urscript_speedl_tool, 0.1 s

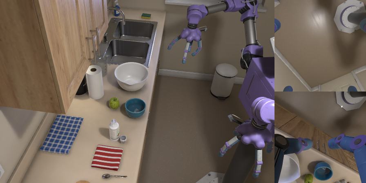R 349 997 1482, -1 100 -4, -34 -4 -94, 142, tips 0 -35 179, 35 0 179, 0 127 170, -127 0 170. L 493 992 702, 0 100 0, -10 0 100, 195, tips 0 110 179, 110 0 179, 0 -110 179, -110 0 179. Camera 1376, 1 67 74, 100 -2 0

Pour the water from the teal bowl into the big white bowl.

speedl(in_tool([-0.064, 0.187, 0.075, -0.56, 0.04, 0.31]), a=5) # right
rq_move(69) # right
set_thumb([0.000, 0.000, 0.000]) # right
set_index([0.000, 0.000, 0.000]) # right
set_middle([0.000, 0.000, 0.000]) # right
set_ring([0.000, 0.000, 0.000]) # right
speedl(in_tool([0.000, 0.001, 0.000, 0.00, 0.00, 0.00]), a=5) # left
rq_move(0) # left
set_thumb([0.000, 0.000, 0.000]) # left
set_index([0.000, 0.000, 0.000]) # left
set_middle([0.000, 0.000, 0.000]) # left
set_ring([0.000, 0.000, 0.000]) # left
